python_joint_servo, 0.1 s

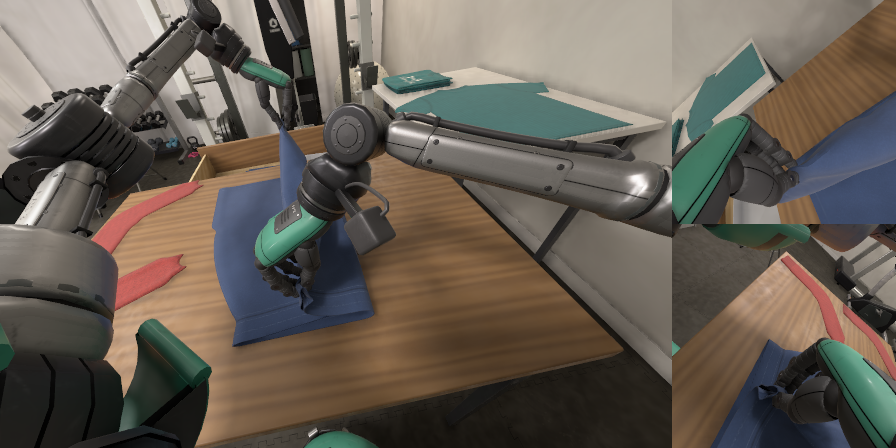R joints 103 -3 -83 92 112 -68 -38, 293 218 920, 0 -1 -100, -64 77 -1, 0, tips 14 41 125, 21 54 125, 4 56 126, -13 49 122, -28 50 109. L joints 117 58 -83 44 115 -91 -59, 599 471 1017, -1 0 -100, -64 77 0, 0, tips 18 -37 124, 22 -52 126, 3 -49 126, -13 -47 122, -27 -49 109. Torso joints 162. Base. Head 31 31. Camera 177 48 1207, 59 44 -68, 51 -85 -12
right.servo_j([1.805, -0.045, -1.442, 1.601, 1.960, -1.186, -0.662])
right.gripper.move(0.000)
right.move_thumb(0.014, 0.041, 0.125)
right.move_index(0.021, 0.054, 0.125)
right.move_middle(0.004, 0.056, 0.126)
right.move_ring(-0.013, 0.049, 0.122)
right.move_little(-0.028, 0.050, 0.109)
left.servo_j([2.042, 1.009, -1.449, 0.767, 2.002, -1.585, -1.038])
left.gripper.move(0.000)
left.move_thumb(0.018, -0.037, 0.124)
left.move_index(0.022, -0.052, 0.126)
left.move_middle(0.003, -0.049, 0.126)
left.move_ring(-0.013, -0.047, 0.122)
left.move_little(-0.027, -0.049, 0.109)
torso.move(0.162)
base.move(0.000, 0.000, 0.000)
head.move(0.549, 0.549)

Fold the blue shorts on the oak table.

right.servo_j([1.804, -0.038, -1.440, 1.606, 1.961, -1.186, -0.663])
right.move_thumb(0.021, 0.083, 0.099)
right.move_index(0.020, 0.033, 0.114)
right.move_middle(0.005, 0.042, 0.119)
right.move_ring(-0.013, 0.050, 0.121)
left.servo_j([2.043, 1.006, -1.450, 0.770, 1.999, -1.584, -1.033])
left.move_thumb(0.022, -0.079, 0.100)
left.move_index(0.018, -0.025, 0.112)
left.move_middle(0.005, -0.036, 0.118)
left.move_ring(-0.013, -0.048, 0.122)
base.move(-0.018, 0.021, -0.001)
head.move(0.548, 0.551)
